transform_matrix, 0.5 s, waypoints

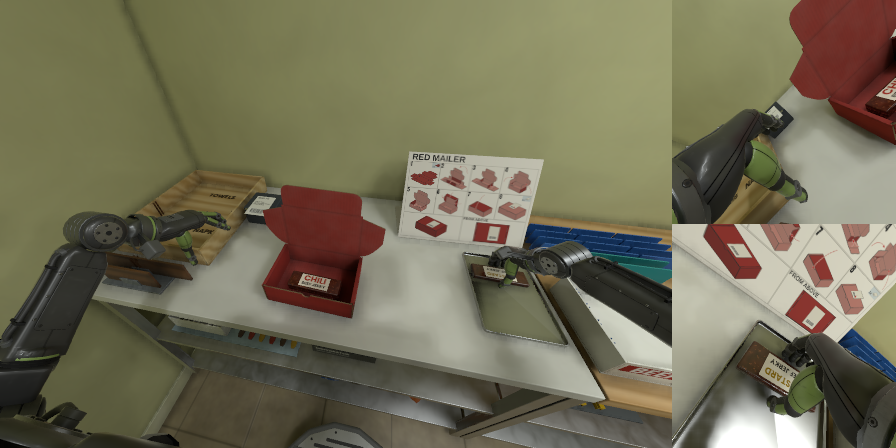R 601 -392 18, 1 1 -100, 100 -4 1, 67, tips 14 9 124, 21 92 125, 4 90 125, -13 88 121, -27 88 109. L 450 419 152, 25 -8 -97, -92 29 -26, 96, tips 15 12 123, 21 -104 125, 4 -106 126, -13 -106 121, -28 -103 103. Base. Camera 103 17 580, 74 14 -66, 18 -98 0
right matrix: 0.045 0.999 0.006 0.601 0.999 -0.045 0.008 -0.392 0.008 0.006 -1.000 0.018; gripper: 0.067; thumb: 0.014 0.009 0.124; index: 0.021 0.092 0.125; middle: 0.004 0.090 0.125; ring: -0.013 0.088 0.121; little: -0.027 0.088 0.109
left matrix: -0.298 -0.921 0.249 0.450 -0.954 0.289 -0.077 0.419 -0.001 -0.261 -0.965 0.152; gripper: 0.096; thumb: 0.015 0.012 0.123; index: 0.021 -0.104 0.125; middle: 0.004 -0.106 0.126; ring: -0.013 -0.106 0.121; little: -0.028 -0.103 0.103
base: 0.000 0.000 0.000

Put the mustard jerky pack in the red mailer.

right matrix: 0.045 0.999 -0.004 0.598 0.999 -0.045 0.006 -0.391 0.005 -0.005 -1.000 0.009; gripper: 0.034; thumb: 0.015 0.022 0.125; index: 0.021 0.069 0.125; middle: 0.004 0.069 0.125; ring: -0.013 0.080 0.122; little: -0.027 0.073 0.109
left matrix: -0.299 -0.921 0.249 0.450 -0.954 0.289 -0.076 0.419 -0.002 -0.261 -0.965 0.152; thumb: 0.015 0.012 0.124; index: 0.021 -0.106 0.124; ring: -0.013 -0.106 0.122; little: -0.028 -0.105 0.103
